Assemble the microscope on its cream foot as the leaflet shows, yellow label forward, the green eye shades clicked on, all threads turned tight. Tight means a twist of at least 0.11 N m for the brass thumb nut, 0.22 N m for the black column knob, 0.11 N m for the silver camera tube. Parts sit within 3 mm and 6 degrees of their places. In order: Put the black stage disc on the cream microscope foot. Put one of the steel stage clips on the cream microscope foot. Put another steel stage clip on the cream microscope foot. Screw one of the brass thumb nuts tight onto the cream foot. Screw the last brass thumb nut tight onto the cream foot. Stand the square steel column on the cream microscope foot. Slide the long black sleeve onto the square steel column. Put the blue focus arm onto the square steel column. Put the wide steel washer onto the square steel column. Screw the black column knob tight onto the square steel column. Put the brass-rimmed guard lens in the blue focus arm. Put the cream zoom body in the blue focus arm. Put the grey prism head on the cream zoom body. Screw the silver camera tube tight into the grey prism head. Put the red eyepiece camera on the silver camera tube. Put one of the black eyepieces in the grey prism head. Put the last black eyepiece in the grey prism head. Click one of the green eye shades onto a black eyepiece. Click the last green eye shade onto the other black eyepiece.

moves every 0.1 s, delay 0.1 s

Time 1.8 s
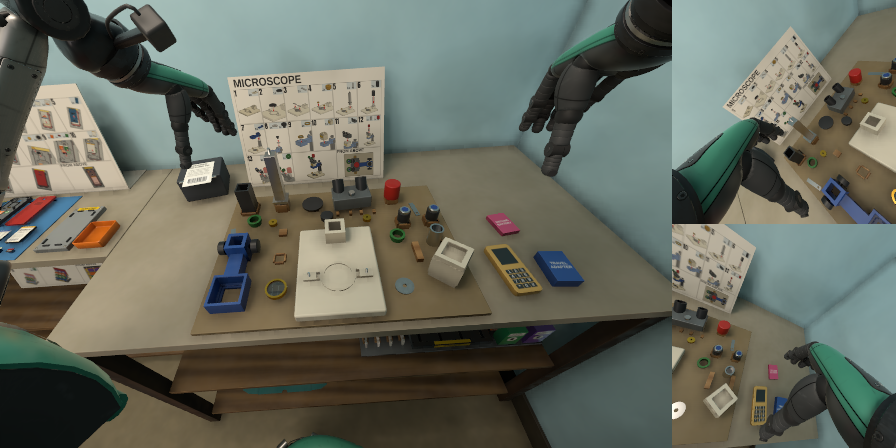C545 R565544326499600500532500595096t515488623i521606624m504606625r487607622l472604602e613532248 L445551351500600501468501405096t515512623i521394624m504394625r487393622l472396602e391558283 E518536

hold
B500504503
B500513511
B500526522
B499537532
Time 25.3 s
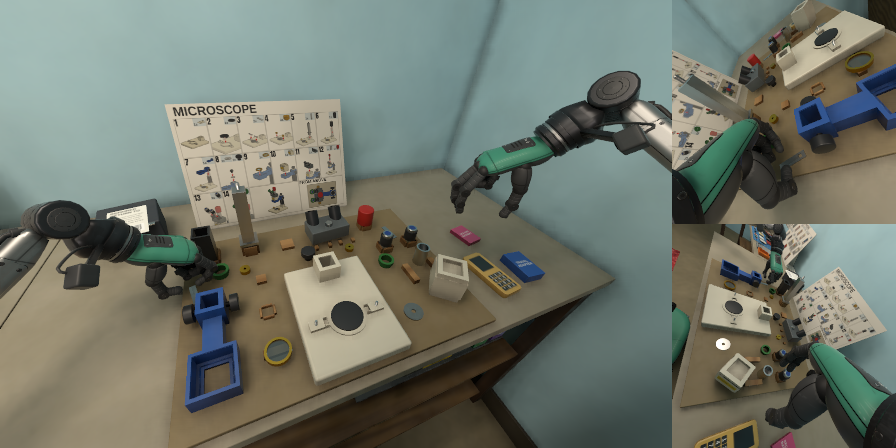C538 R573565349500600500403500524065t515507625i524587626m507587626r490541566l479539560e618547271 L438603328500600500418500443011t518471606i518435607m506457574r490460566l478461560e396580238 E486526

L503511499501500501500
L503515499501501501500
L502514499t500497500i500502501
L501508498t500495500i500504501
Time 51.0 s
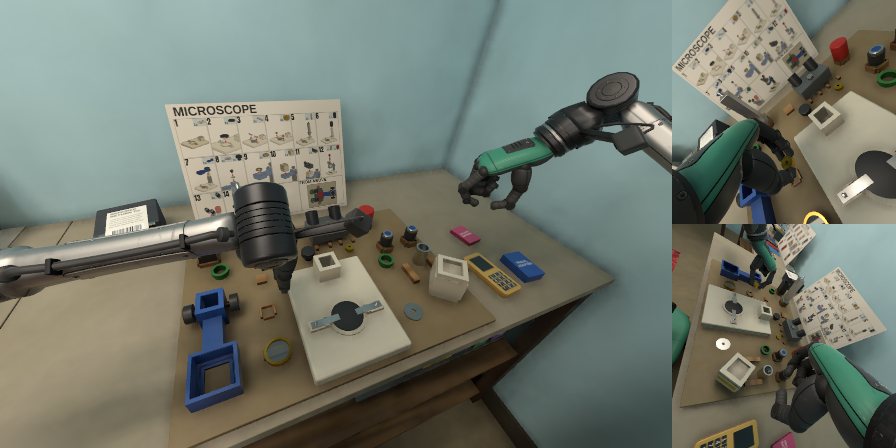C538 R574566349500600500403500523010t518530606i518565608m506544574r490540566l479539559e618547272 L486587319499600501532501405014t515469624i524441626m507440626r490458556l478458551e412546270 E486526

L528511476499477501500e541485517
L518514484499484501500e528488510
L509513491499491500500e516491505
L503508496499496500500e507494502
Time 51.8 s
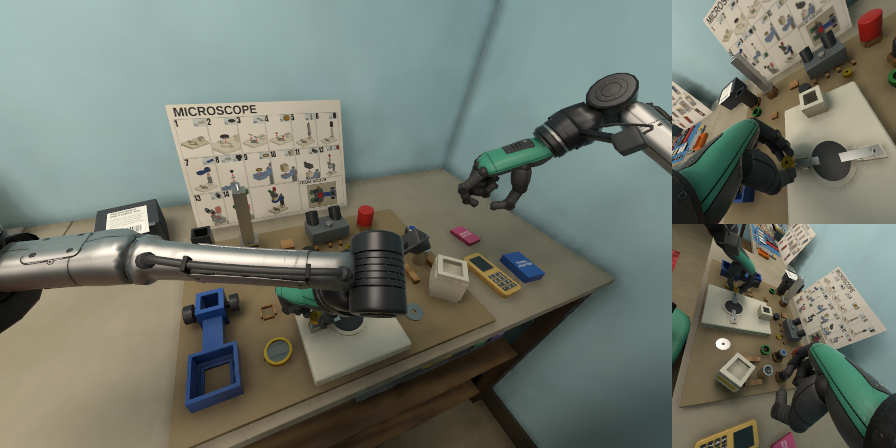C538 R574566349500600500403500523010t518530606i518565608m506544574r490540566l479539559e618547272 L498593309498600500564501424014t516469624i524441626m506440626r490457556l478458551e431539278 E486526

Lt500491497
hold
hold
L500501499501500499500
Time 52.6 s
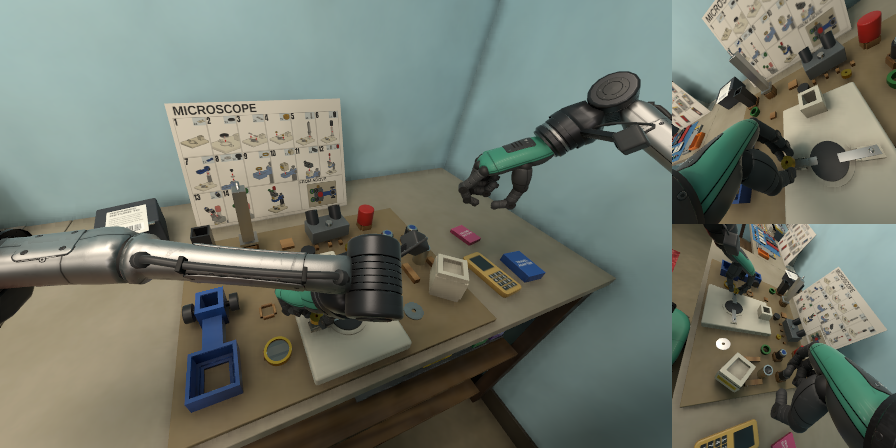C538 R574565349500600500403500523010t518530606i518565608m506544574r490540566l479539559e618547271 L498594309500600502564501423015t515470624i524441626m506440626r490457556l478458551e430538278 E486526

L500504499
L500503499
hold
hold
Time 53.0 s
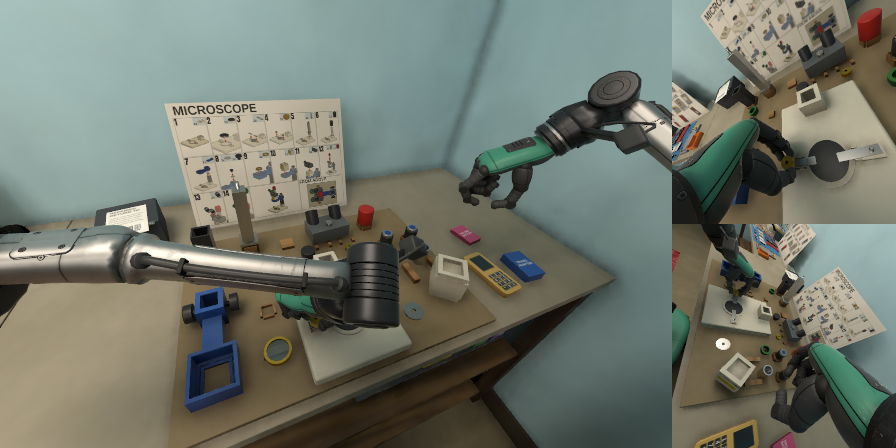C538 R574565349500600500403500523010t518530606i518565608m506544574r490540566l479539559e618547271 L498596309500600502564502423015t515470624i524441626m506440626r490457556l478458551e430537278 E486526

L500500498499506501500
L500499497499513501500
L500499497499523501500
L501499497500530500500t500492498m500504498e478491492
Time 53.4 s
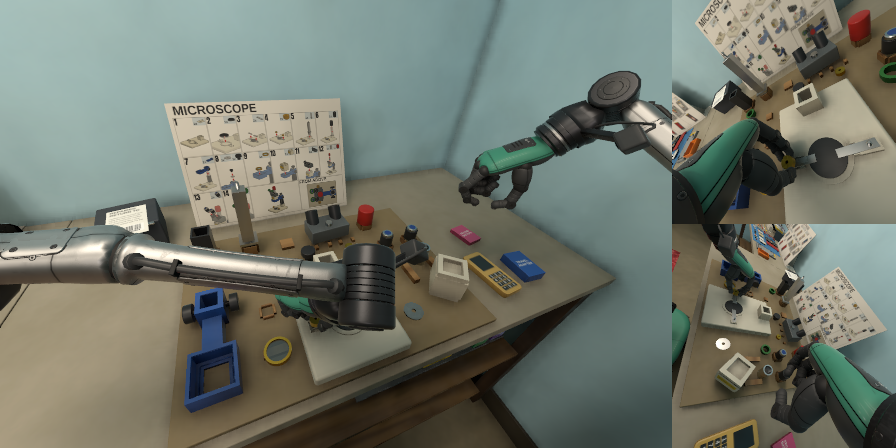C538 R574565349500600500403500523010t518530606i518565608m506544574r490540566l479539559e618547271 L498596309499600501557502418015t516470624i524440626m506440626r490457556l478458551e429536277 E486526

L501499497500529500500t500497499i500502499m500501499
L501499497500524500500t500501500i500500499m500499500
L501499498500514499500t500502500i500499500
L501500497t500503500i499499500m500499500
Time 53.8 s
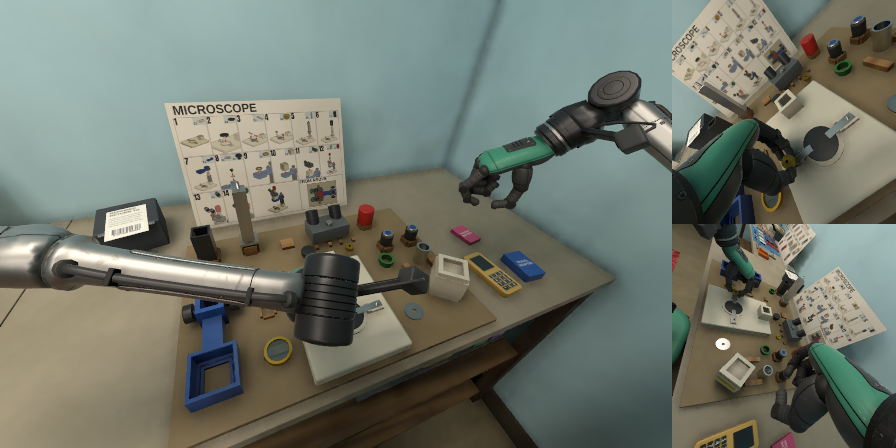C538 R574565349500600500403500523010t518530606i518565608m506544574r490540566l479539559e618547271 L498596309498600501526501403016t516469624i525439626m506439626r490457556l478458551e420533274 E486526

L502500491t500503500i499499500m500498500
L505500487i500498499m500498499
L514500496t499500500m500500499
L520501507t500499500i499504499m500504498
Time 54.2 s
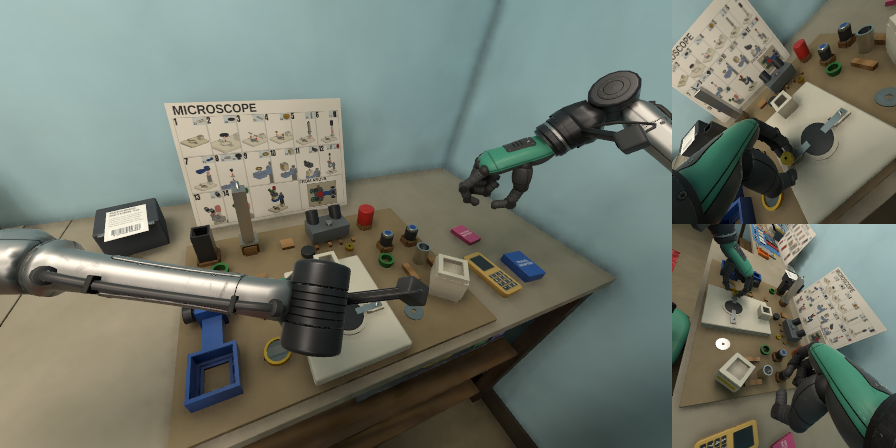C538 R574565349500600500403500523010t518530606i518565608m506544574r490540566l479539559e618547271 L498596307499600502518502402027t516473624i525432627m506431627r490457556l478458551e419533274 E486526

L509500513500501500500i499503500m500507498e509499503
L489500513m500506498e492496496
L473499504i500498500m500499500r500502504l500502504
L469500491t499500500r500501504l500501503
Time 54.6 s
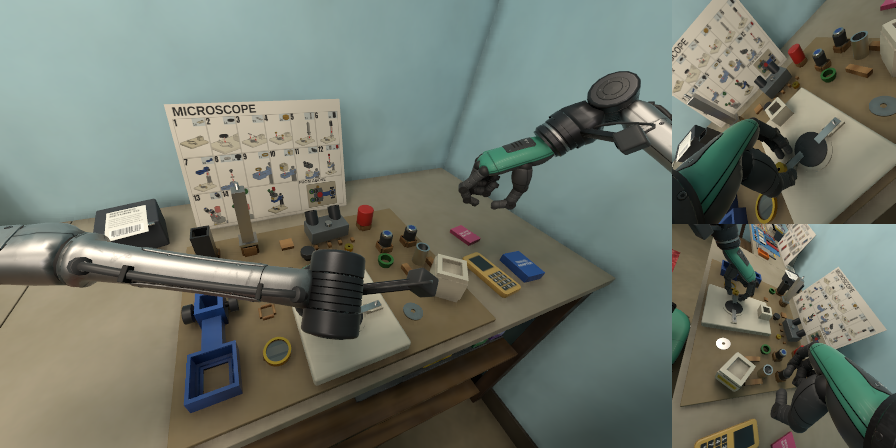C538 R574566349500600500403500523010t518530606i518565608m506544574r490540566l479539559e617547271 L500596311498600501517501401021t516472624i524436626m506436625r490457556l478458551e421533275 E486526

L481499484t495498500
L501500482r500500502l501500502
L522500490r500500502
L533500500l500500502e531501514
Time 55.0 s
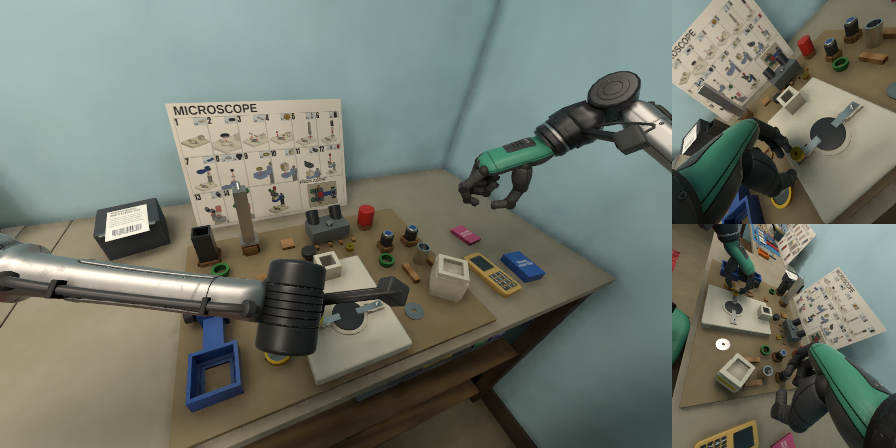C538 R574565349500600500403500523010t518530606i518565608m506544574r490540566l479539559e618547272 L494596306499600501517502402024t515472624i524433626m506434625r490458560l478459554e415533272 E486526

L527501510i500507499r500500502l500500502e526500511
L512500515m501505499r500500502
L488499512i500501500m500504499r500500502
L472498504r500500502l500500501
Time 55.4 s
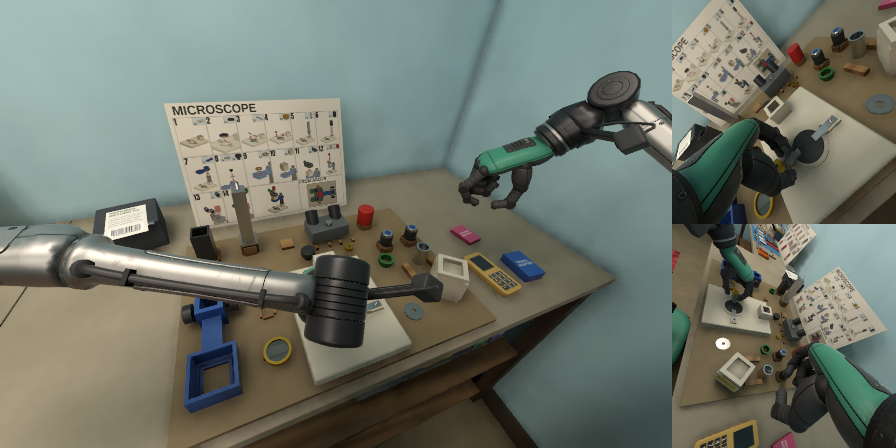C538 R574566349500600500403500523010t518530606i518565608m506544574r490540566l479539559e617547271 L503596309498600501517501402025t515472624i524434626m506432626r490459562l478460557e423533276 E486526

L471499491
L480500483r500501501
L503500483r500501501l501501501e502498500
L522500489e521499510
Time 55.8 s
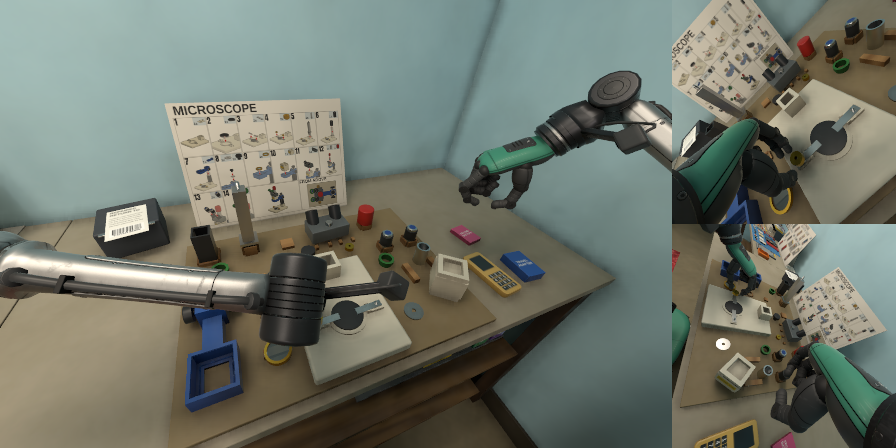C538 R574565349500600500403500523010t518530606i518565608m506544574r490540566l479539559e618547272 L493596308499600501517501401024t515473625i524434626m506434625r490459565l478460558e414533271 E486526

L531500501e529501513
L529501510i500507498r500500501l501500501e525504511
L511500514m501504499e510501504
L489500513m501504499
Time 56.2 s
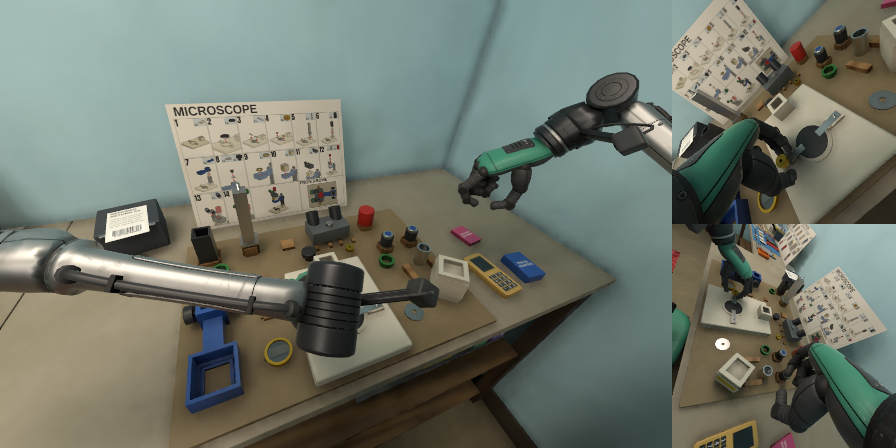C538 R574566349500600500403500523010t518530606i518565608m506544574r490540566l479539559e618547271 L502597308499600501517502402025t515472624i524434626m506431626r490460566l479461559e423534275 E486526

L473499503i500499500m500501500
L469499491
L481500484m500499500
L502500482
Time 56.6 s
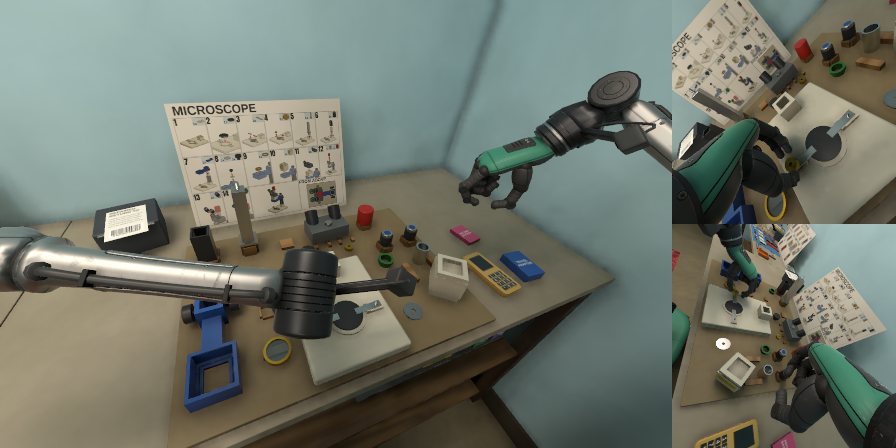C538 R574565349500600500403500523010t518530606i518565608m506544574r490540566l479539559e618547271 L494596310499600501517501401026t516475625i524434625m506434625r490460566l479461560e415533272 E486526

L523500489e521499510
L533500500i500501500e531500514
L527501510i500507499e526501511
L512501515m500505499
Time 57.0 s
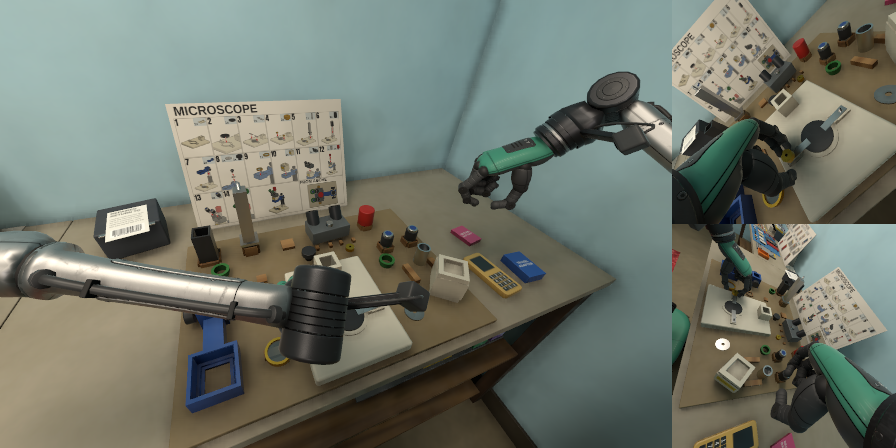C538 R574566349500600500403500523010t518530606i518565608m506544574r490540566l479539559e618547271 L500596307498600502518502402028t515472624i524431626m506429626r490460566l479461560e421533274 E486526

L488499512i500501500m500505499
L472499503m500501500
L471500491
L480500483
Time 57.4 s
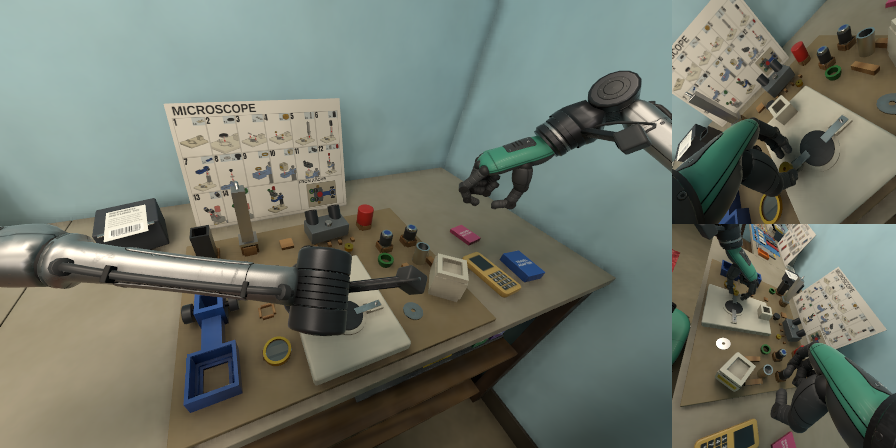C538 R574565349500600500403500523010t518530606i518565608m506544574r490540566l479539559e617547271 L498596311499600501517501401026t518475625i524434625m506434625r490460566l479461560e418533274 E486526

L503500483
L523500489e521499510
L531500501e530499513
L529501510
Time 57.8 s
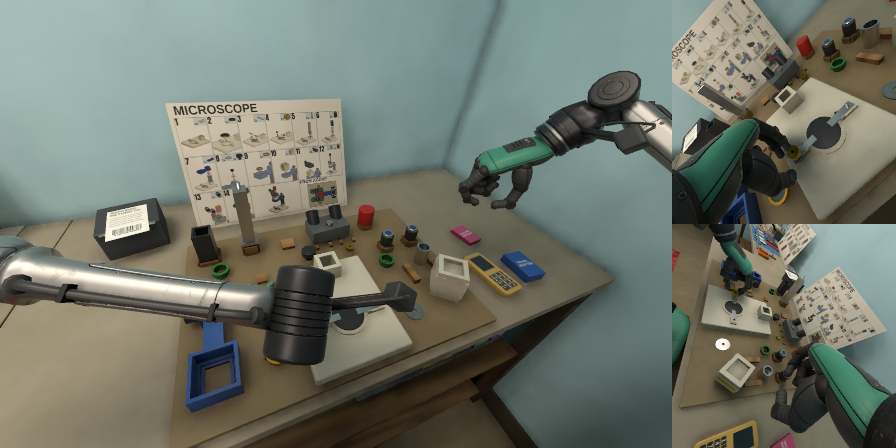C538 R574565349500600500403500523010t518530606i518565608m506544574r490540566l479539559e618547271 L497596306499600502518502402027t515472624i524428626m506434625r490460566l479461560e417533273 E486526

L511500514i500505499
L489499513i500501500m500504499
L473499503m500501500
L470500491i500499500
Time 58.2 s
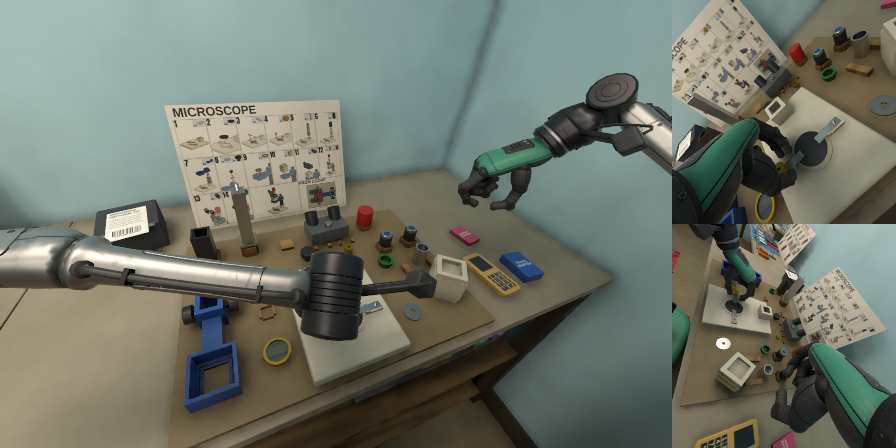C538 R574566349500600500403500523010t518530606i518565608m506544574r490540566l479539559e617547272 L500597311498600501517501402023t515472624i524435625m506434625r490460566l479461560e421534275 E486526

L482500484e484497492
L502500482e500497500
L522501490e520500510
L533500500
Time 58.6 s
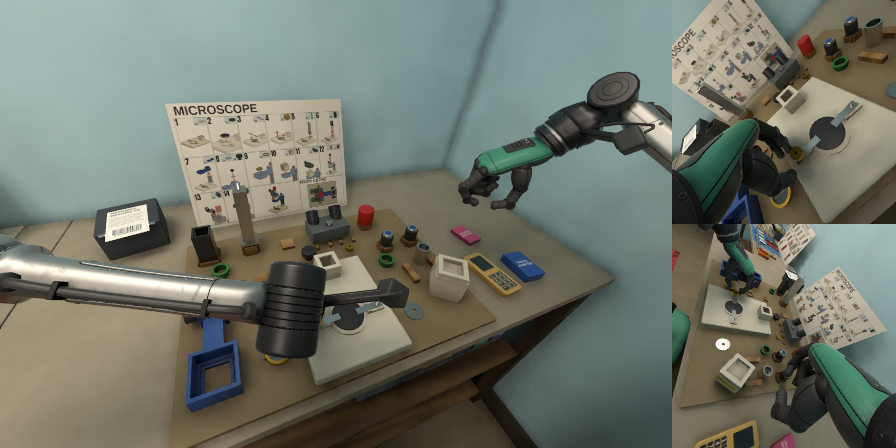C538 R574565349500600500403500523010t518530606i518565608m506544574r490540566l479539559e618547272 L494597306499600501517502402024t515473624i524433625m506434625r490460566l479461560e415533272 E486526

L527501509i500507499
L512500515
L489499512i500501500m500505498
R499499498 L472499503i500499500m500501499
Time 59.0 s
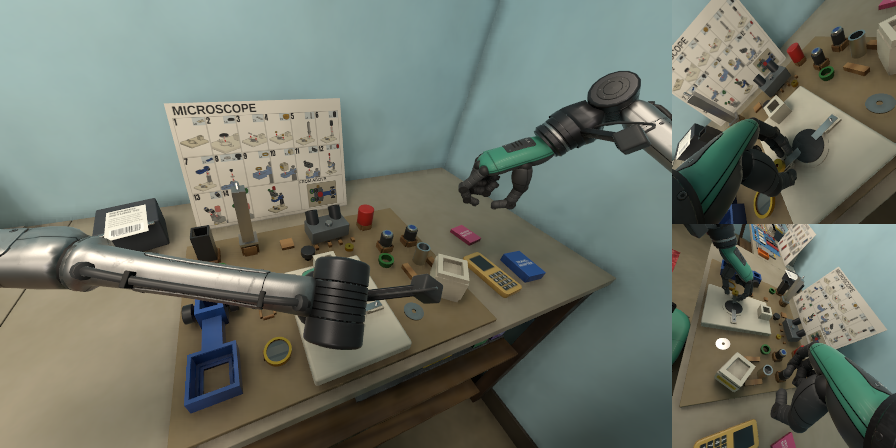C538 R574566349500600500403500523010t518530606i518565608m506544574r490540566l479539559e617547271 L502597310498600501517501401024t515472624i524435625m506433626r490460566l479461560e423534276 E486526

L471499491e473496487
L480500483
L503500483
L522500489
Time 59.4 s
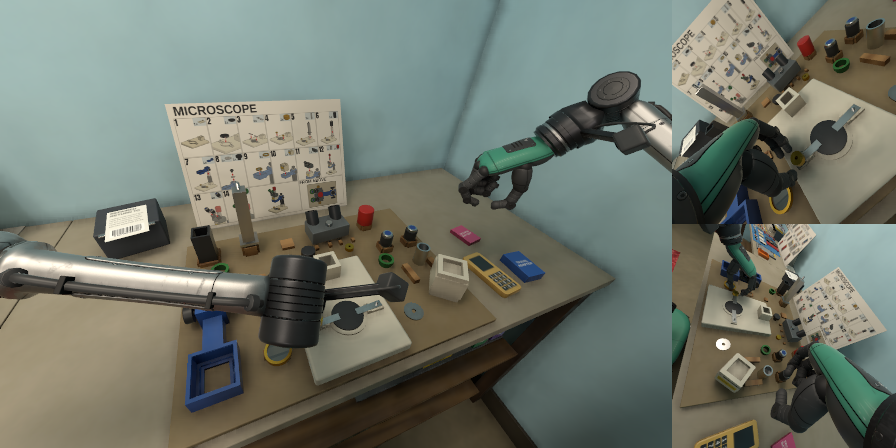C538 R574565349500600500403500523010t518530606i518565608m506544574r490540566l479539559e618547272 L493596308499600501517502401024t515473624i524434625m506434625r490460566l479461560e414533271 E486526

L531500502
L529501510i500507499
L512500514i499505500m501504500
L489499513i500501500e491497496
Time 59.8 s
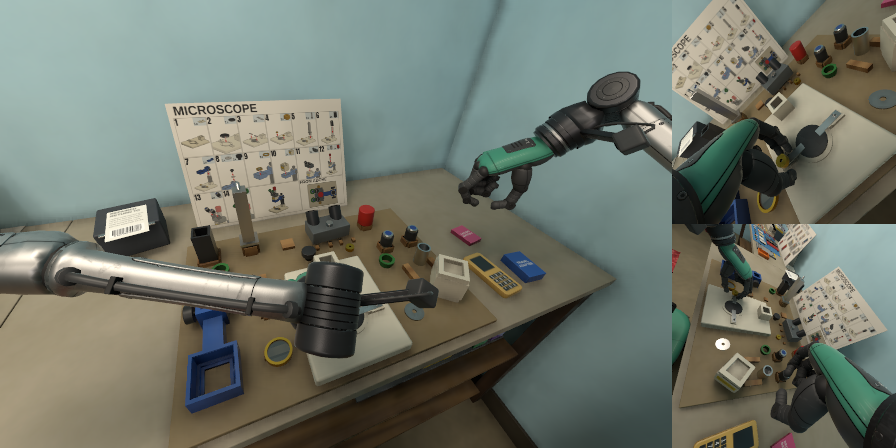C538 R574566349500600500403500523010t518530606i518565608m506544574r490540566l479539559e618547271 L502597308499600501517501402026t515472624i524433625m506431626r490460566l479461560e423534275 E486526

L472499503e476495489
L470499491e471497486
L482500484e483499491
L502500482
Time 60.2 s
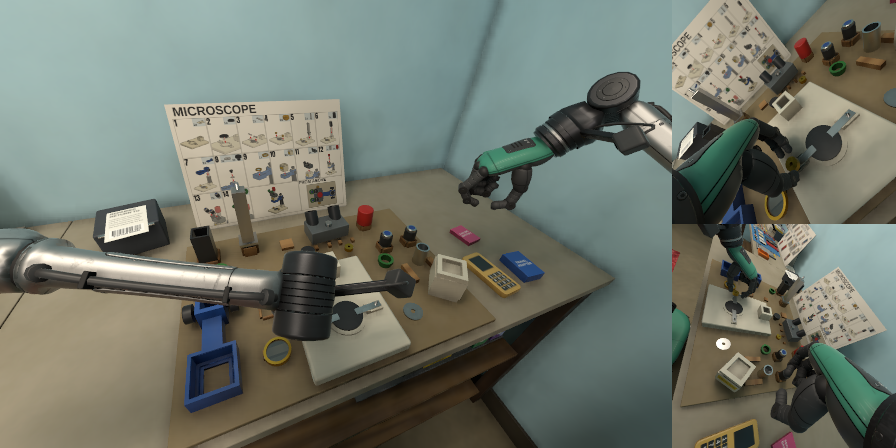C538 R574566349500600500403500523010t518530606i518565608m506544574r490540566l479539559e618547272 L494597310499600501517501402025t516474625i524434625m507434626r490460566l479461560e415533272 E486526

L522501489
L533500500
L527501510i500507499
L513500514m500505498
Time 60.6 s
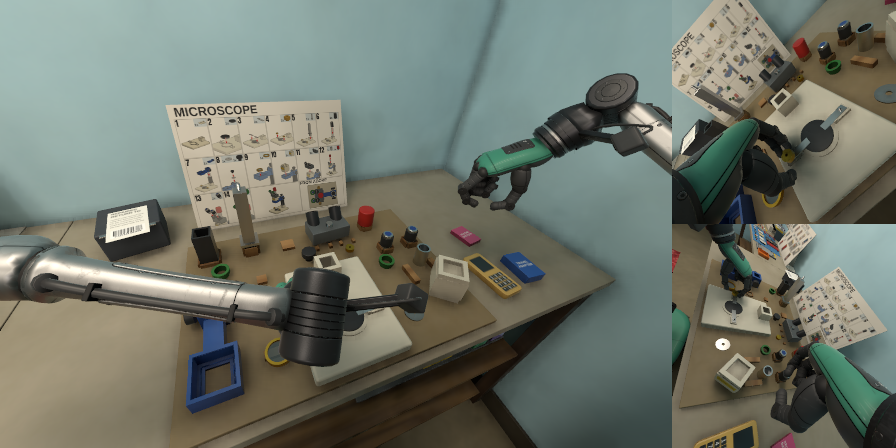C538 R574566349500600500403500523010t518530606i518565608m506544574r490540566l479539559e618547271 L500597307498600502518502402028t515472624i524431626m506429627r490460566l479461560e421534274 E486526

L494499506i500501500m500505498
L483499494m500501500e483496493
L486500492
Lm500499500
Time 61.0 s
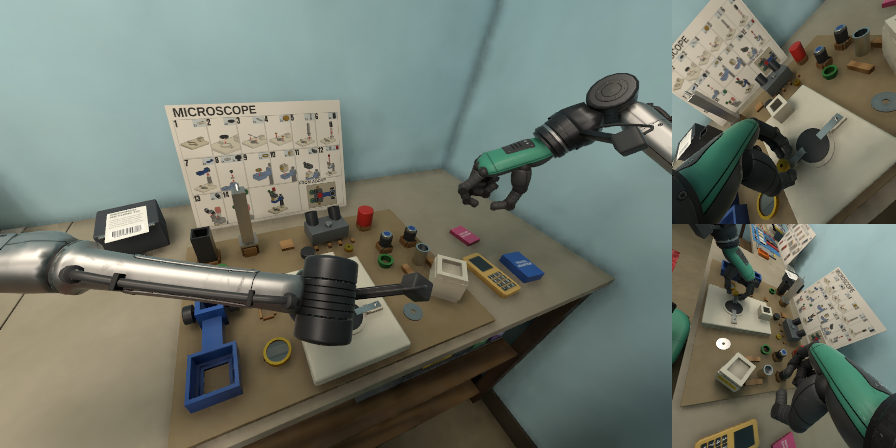C538 R574566349500600500403500523010t518530606i518565608m506544574r490540566l479539559e618547271 L499597309499600501517501401023t515472624i524435625m506435625r490460566l479461560e420534275 E486526

L500500499
hold
hold
hold
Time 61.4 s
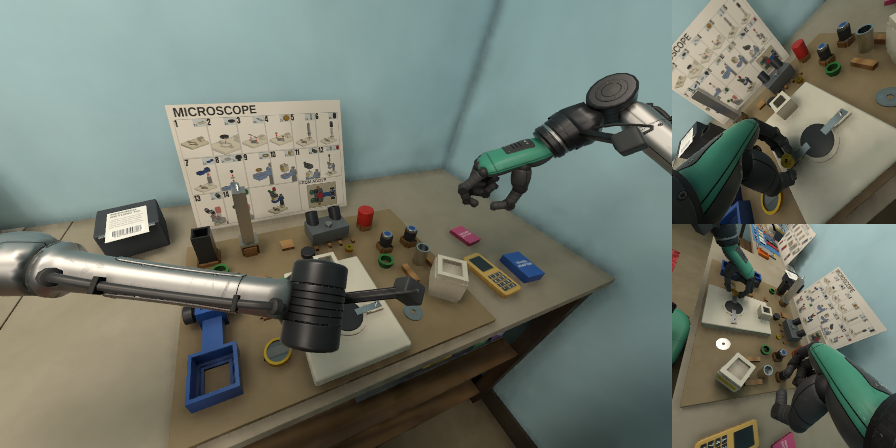C538 R574566349500600500403500523010t518530606i518565608m506544574r490540566l479539559e618547271 L498597308499600501517501401023t515472624i524434625m506434625r490460566l479461560e418534274 E486526

L499500499500491500500t500501500i500499500
L500500499500480500500
L500500500500469501500
L500500500500460501500e534506512
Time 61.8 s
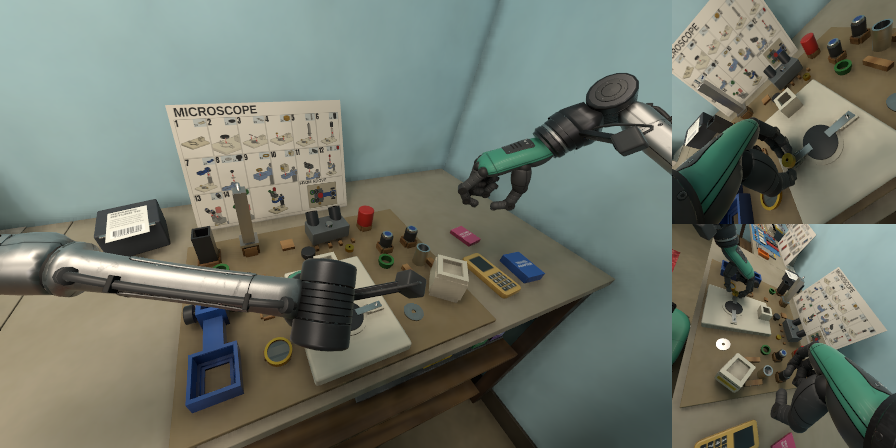C538 R574566349500600500403500523010t518530606i518565608m506544574r490540566l479539559e618547272 L498597309499600501530501405024t515473624i524434625m506434625r490460566l479461560e422535275 E486526

L500501500500456500500e538493510
L501499500500455500500e538481507
L500498500500455501500
L500499499499457501500
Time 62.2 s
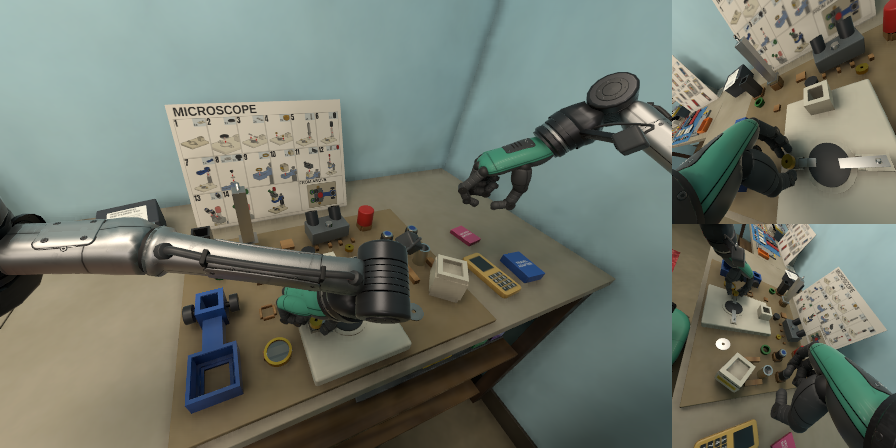C538 R574566349500600500403500523010t518530606i518565608m506544574r490540566l479539559e618547271 L498597309499600501574501433025t515473624i524434625m506434625r490460566l479461560e436533279 E486526

L499500500499464500500e519509503
L499500500500474500500e514498501
L500500500500486501500
hold
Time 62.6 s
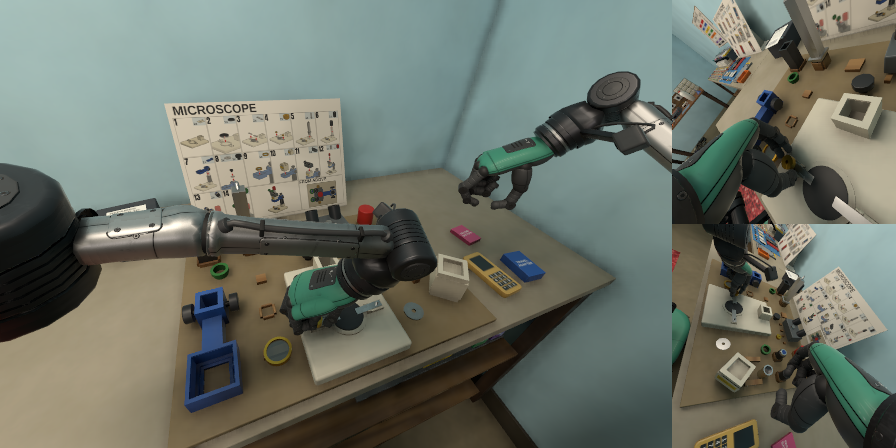C538 R574566349500600500403500523010t518530606i518565608m506544574r490540566l479539559e618547271 L497597309499600501599501488025t515473624i524434625m506434625r490460566l479461560e445535280 E486526

L500500498500500500500
hold
hold
Lt500497500i500503500m500502500
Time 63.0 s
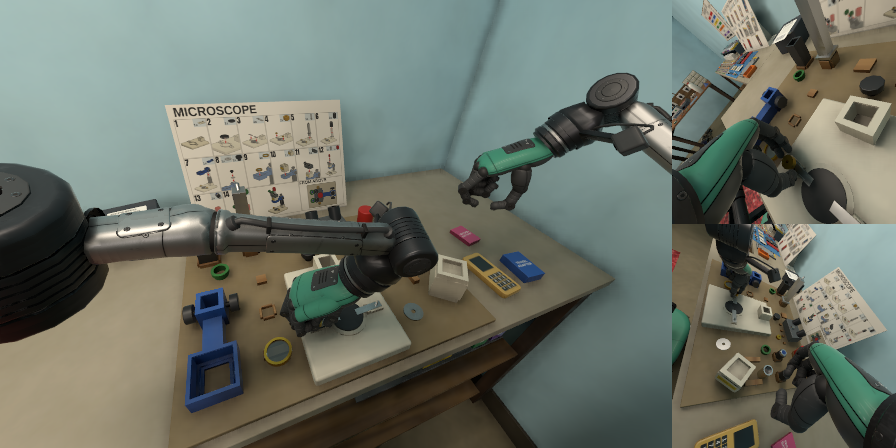C538 R574566349500600500403500523010t518530606i518565608m506544574r490540566l479539559e618547271 L497597309498600501600502492025t515473624i524434625m506434625r490460566l479461560e446535280 E486526

L500500499500501500500t500495500i500505500m500505500
L500500499500502500500t500495500i500505500
L500499499500503500500t501500500i500506500m500505500
L499499499500508500500t500501500i500506500m500505500
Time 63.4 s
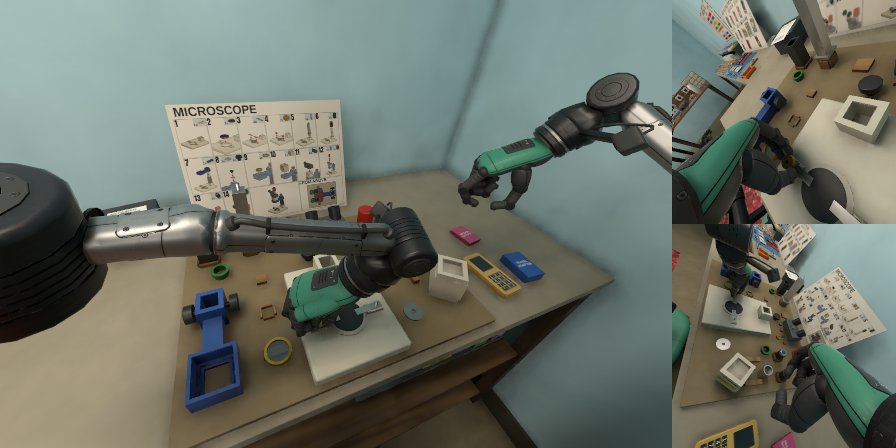C538 R574566349500600500403500523010t518530606i518565608m506544574r490540566l479539559e618547271 L497597309498600501599502490018t515470625i524438626m506438625r490460566l479461560e446535280 E486526

L500500499500515500500t500498500i499501500m500501500e491504500
L501500499501532499500t501486496i499504498m500504498r500500498l500500499
L502500498501547499500t502475492i498509496m499508496r500500497l500500497e475482496
L501499498501555500500t502471488i497514494m499512493r500500497
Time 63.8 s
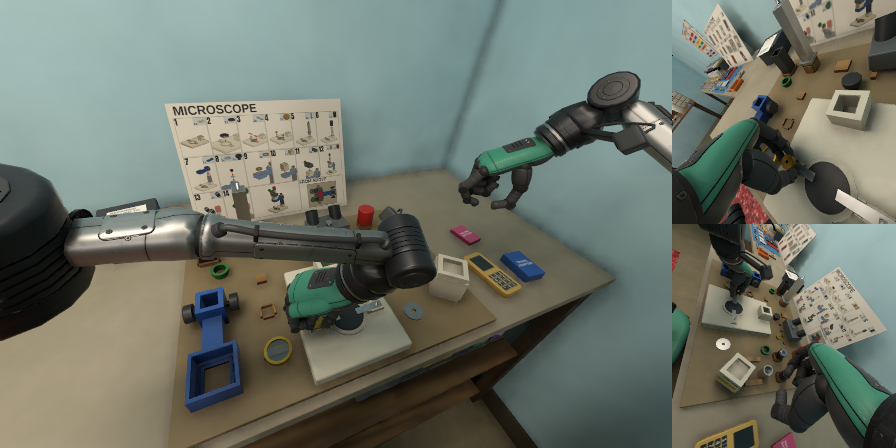C538 R574565349500600500403500523010t518530606i518565608m506544574r490540566l479539559e618547271 L498597309499600501594501465015t516470625i524440626m507439626r490460566l479461559e442534280 E486526

L500499497500556500500t502473489m499513494r500500497l501500497
L500498497500556500500t502473489i497515494m499514493r500500497
L500498497500556500500t501474489r500500497l501499498
L501498497501556499500r500500497l500500498e452493478
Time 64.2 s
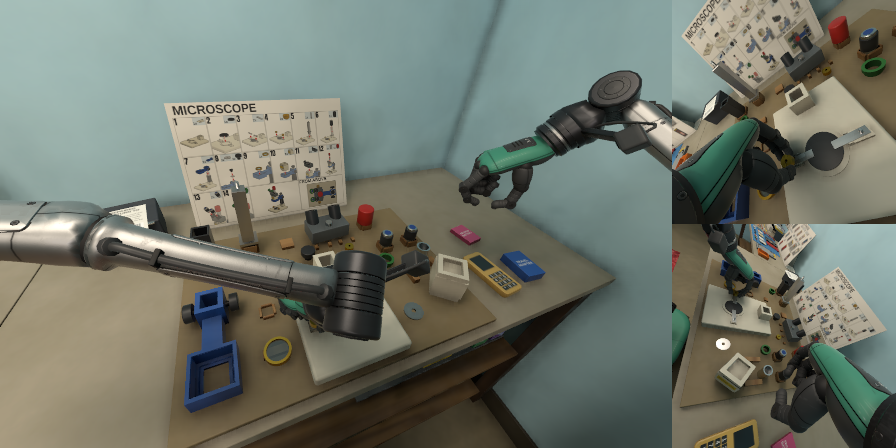C538 R574565349500600500403500523010t518530606i518565608m506544574r490540566l479539559e618547271 L498597309498600501549502413013t516467624i523440625m506439625r490460562l479460556e426526276 E486526

L500497497501555499500
L500497497501547499500r500499497l500500498
L500498498500538499500e474497483
L500497498500534499500
